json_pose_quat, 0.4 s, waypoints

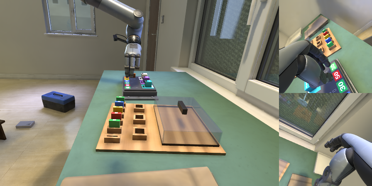R 505 21 1368, 0 0 -100, 100 0 0, 96, tips 17 -13 122, 29 106 124, 6 107 125, -18 107 121. L 346 441 878, 0 -12 -99, -21 97 -11, 15, tips 17 -31 124, 25 -63 125, 6 -63 124, -13 -40 66. Camera 476 -239 1054, -11 93 -36, 99 13 5
{"right": {"position": [0.505, 0.021, 1.368], "rotation": [0.000, 0.707, 0.707, -0.001], "gripper": 0.096, "thumb": [0.017, -0.013, 0.122], "index": [0.029, 0.106, 0.124], "middle": [0.006, 0.107, 0.125], "ring": [-0.018, 0.107, 0.121]}, "left": {"position": [0.346, 0.441, 0.878], "rotation": [0.007, 0.106, -0.993, 0.058], "gripper": 0.015, "thumb": [0.017, -0.031, 0.124], "index": [0.025, -0.063, 0.125], "middle": [0.006, -0.063, 0.124], "ring": [-0.013, -0.040, 0.066]}}

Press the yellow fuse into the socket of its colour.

{"right": {"rotation": [0.000, 0.707, 0.707, 0.000]}, "left": {"position": [0.352, 0.277, 0.879], "rotation": [-0.001, 0.084, -0.995, 0.051], "gripper": 0.016}}
